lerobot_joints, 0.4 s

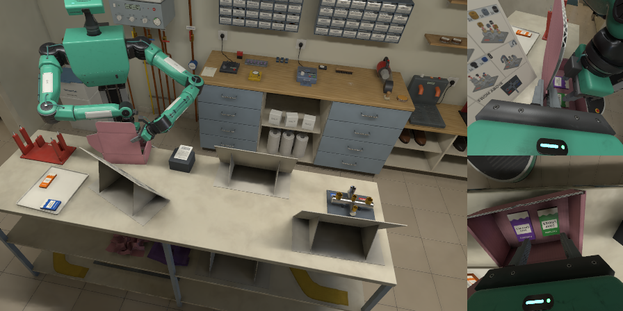R joints 72 4 -92 91 -115 90 -74, 512 107 104, 12 -4 -99, 31 95 0, 63. L joints 63 44 -71 86 125 -70 -81, 595 128 187, -23 -79 -57, -95 31 -5, 7. Torso joints 746. Base. Camera 1946 271 1308, -68 22 -70, 27 96 4
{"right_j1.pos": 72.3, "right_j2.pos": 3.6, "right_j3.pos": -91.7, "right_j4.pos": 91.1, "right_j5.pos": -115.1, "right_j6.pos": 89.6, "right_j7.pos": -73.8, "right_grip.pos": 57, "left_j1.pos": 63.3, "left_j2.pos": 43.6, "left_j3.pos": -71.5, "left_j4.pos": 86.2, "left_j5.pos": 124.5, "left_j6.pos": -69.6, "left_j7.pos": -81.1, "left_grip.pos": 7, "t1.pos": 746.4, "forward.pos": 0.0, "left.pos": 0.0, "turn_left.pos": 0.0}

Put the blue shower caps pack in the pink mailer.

{"right_j1.pos": 72.4, "right_j2.pos": 18.6, "right_j3.pos": -91.0, "right_j4.pos": 110.5, "right_j5.pos": -114.9, "right_j6.pos": 92.3, "right_j7.pos": -70.1, "right_grip.pos": 57, "left_j1.pos": 63.1, "left_j2.pos": 43.6, "left_j3.pos": -71.9, "left_j4.pos": 86.0, "left_j5.pos": 124.1, "left_j6.pos": -69.5, "left_j7.pos": -80.9, "left_grip.pos": 0, "t1.pos": 746.0, "forward.pos": 0.0, "left.pos": -0.1, "turn_left.pos": 0.0}
